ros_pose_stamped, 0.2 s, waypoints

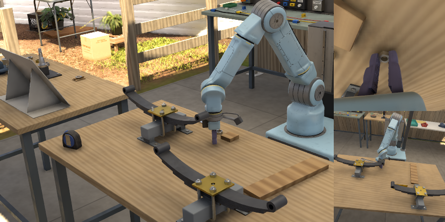R 477 -102 20, 1 0 -100, 68 74 1, 16. Camera 1645 1115 824, -57 -73 -37, -77 64 -7
pose: {position: {x: 0.4775, y: -0.1017, z: 0.0198}, orientation: {x: 0.364, y: 0.931, z: 0.003, w: 0.003}}
gripper: {position: 0.0157}

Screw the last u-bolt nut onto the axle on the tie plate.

pose: {position: {x: 0.4769, y: -0.1009, z: 0.0377}, orientation: {x: 0.363, y: 0.932, z: 0.003, w: 0.003}}
gripper: {position: 0.0000}
